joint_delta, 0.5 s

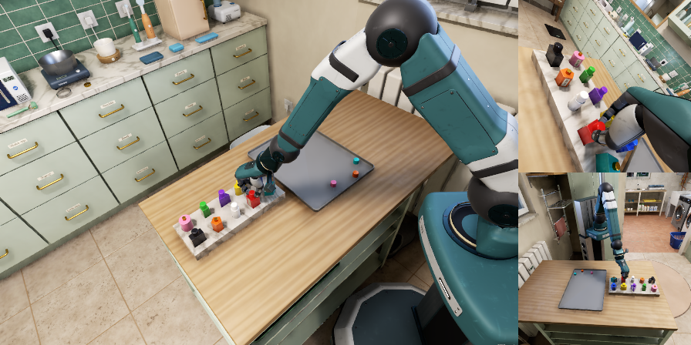R joints 28 37 115 -10 -5, 552 -263 845, -1 -3 -100, 92 -40 0, 7, tips 15 30 124, 16 59 125, 7 45 63. Torso joints 620. Base. Camera 438 335 1550, 9 -69 -72, -100 -4 -9

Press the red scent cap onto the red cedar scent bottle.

R501485506511499511t500491500i500511500m500500502 B500500500
